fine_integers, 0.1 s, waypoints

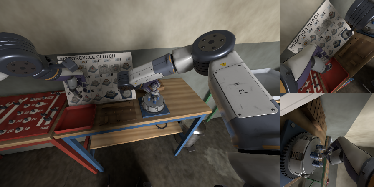R 538 -191 935, -35 -68 -64, 85 -51 9, 0, tips 8 43 121, 17 52 123, 7 45 63, -10 43 56, -22 42 52. L 498 176 1033, 0 0 -100, -97 26 0, 11, tips 15 -28 124, 15 -66 126, 7 -43 74, -10 -40 66, -22 -39 59. Base. Camera 134 -15 1307, 74 -13 -65, -18 -98 0
53775,-19132,93490,21808,11753,-9494,0,787,4318,12135,1712,5163,12334,677,4518,6294,-1013,4278,5634,-2203,4199,5154,49798,17629,103259,-19102,24916,0,1132,1503,-2829,12419,1537,-6582,12572,668,-4340,7385,-969,-4039,6589,-2159,-3890,5948,0,0,0

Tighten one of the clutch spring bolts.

53573,-18994,93559,21781,11789,-9543,28,784,4121,12134,1708,5332,12350,673,4516,6278,-1022,4291,5610,-2203,4199,5054,49789,17667,103251,-19099,24914,-9,1242,1520,-2739,12456,1525,-6559,12569,661,-4350,7306,-977,-4034,6509,-2068,-3891,5958,-18,0,0
